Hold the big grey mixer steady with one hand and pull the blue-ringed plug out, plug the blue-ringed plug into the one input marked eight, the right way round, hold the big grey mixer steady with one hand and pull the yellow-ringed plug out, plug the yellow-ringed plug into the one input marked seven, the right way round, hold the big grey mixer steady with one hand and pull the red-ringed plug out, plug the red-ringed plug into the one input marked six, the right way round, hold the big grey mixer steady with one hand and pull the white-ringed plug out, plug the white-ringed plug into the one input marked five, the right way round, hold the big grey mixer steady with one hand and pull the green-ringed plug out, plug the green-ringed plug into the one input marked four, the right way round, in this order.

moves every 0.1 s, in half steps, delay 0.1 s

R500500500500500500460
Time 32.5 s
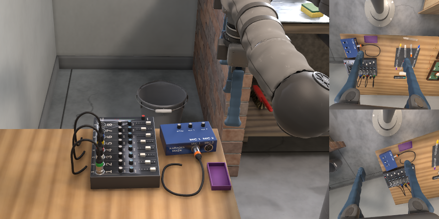C532 R547654563500600500492500400124e570607641 L544655495500600500492500400124e557601413

R496502500500500500460
R490506496501500503460
R478514493500498507500
R469522490501498510460
R457530485500496514460
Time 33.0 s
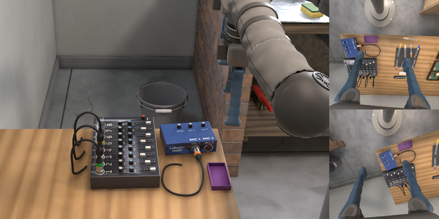C532 R546655563499600500492500400103e570608641 L544655495500600500492500400124e557601413

R448536481499496516460 L500500500500500500460
R440542479499496521460 L491504504501494498460
R434546477499496521460 L475510513505482496460
R431546478500496523471 L458518521509470494460
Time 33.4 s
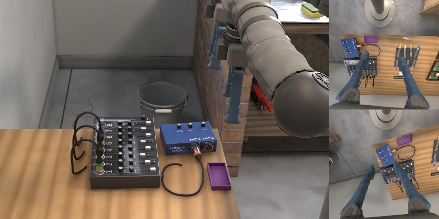C532 R538660560491600500494500400047e568610639 L543655495500600500493500400084e556601413

R431548475500494523500 L444522529510460492460
R429546477500494523500 L438526532513456491460
R429546477500494523500 L434528534514454490460
R429548477500496523500e482538484 L432528533514452490484
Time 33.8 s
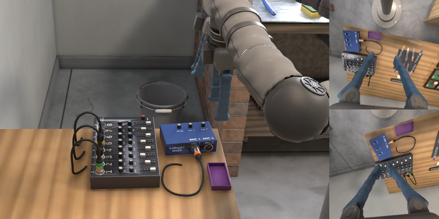C532 R527668556479598500497499400018e565614636 L536659499504600505512505401049e553605415

R431546475500496523500e483540482 L431528535514452490500
R431548475500496523500 L431528535513450491500
R431546475500494523500 L431528535514452492500
R432546476498494525500 L431528535514452492500
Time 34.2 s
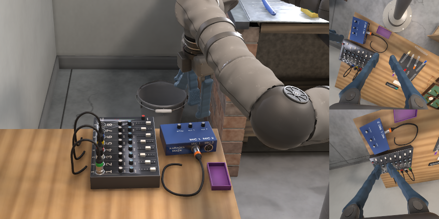C532 R516675553467594499499499400018e562620633 L525663505508599514538510408033e550611419

R432546476498494525500 L429528533514452492500
R431548478498494525500 L431528535514452490500
R432548476500494523500 L431526535514450490500
R432548476500496523500 L429526533514450490500
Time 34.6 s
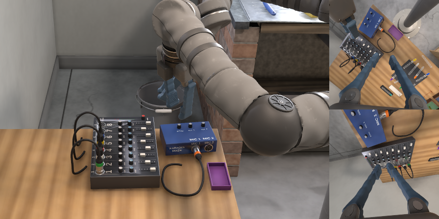C532 R504683549456590498503499400018e560625630 L514668510508597523562513422033e547618422

R436552478500496523500e489534479 L431528535514452492500
R439552481500496523500e489520479 L429528533514452492500
R445554482499494521500e491510480 L429528533514452492500
R452550486500494519500e492510483 L429528533513452491500
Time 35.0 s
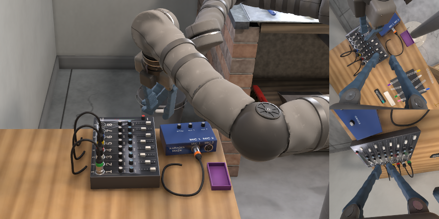C532 R494691545445583497505500400018e558631626 L503672516506594532581514443033e544624426

R460546489499496516500e494512487 L429526533513450491500
R471542494499498513500e496510488 L429526533513450491500
R480538494499498509500e495506490 L429528533513450491500
R486532496e496504491 L429526533514452492500
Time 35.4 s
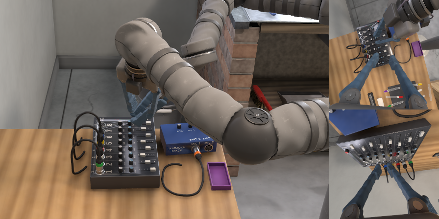C532 R487699543438578496507500400018e556632623 L491676521502592540594512468033e542629431

R489524498 L429528533515452491500
R494516501 L429526533515452491500
R497508501 L429528533514450490500
L429528533513450491500
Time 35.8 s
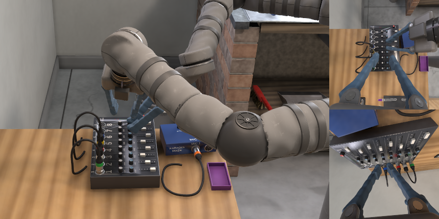C532 R485703543436577495508500400018e556633622 L480680527496589546600507495033e540635437

L429528533513450491500
L433524531511460493500
L442522528508472495500
L458514518506484499500
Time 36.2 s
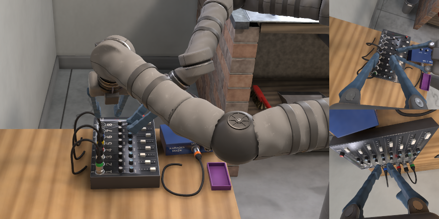C532 R485704543436577495508500400018e556633622 L469685532488586550598501522033e538639444

L476510511502492501500
L491504504
hold
hold
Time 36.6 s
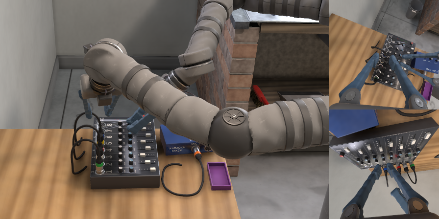C532 R485704543436577495508500400018e556633622 L464687535486585551596499528033e537640449

R502512501 L500514500
R504522500 L502530501
R503532502 L501556506
R503534499 L501576513500498500500
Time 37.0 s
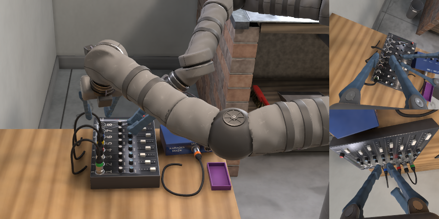C532 R485705543436577495508500400018e556634622 L464688535485585551596500528033e537641449

R500536500 L500588523
R500534500 L498592534
R500532500 L496582536
R500530500 L498572534
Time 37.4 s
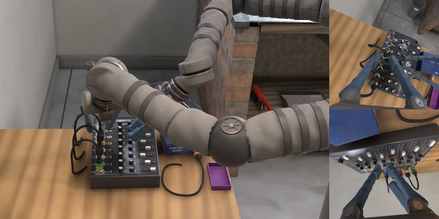C532 R485711543436577495508500400018e556637621 L464701538485585551596500529033e538648452

R500526500 L497554527
R500522500 L498540518
L500522512
L500512504
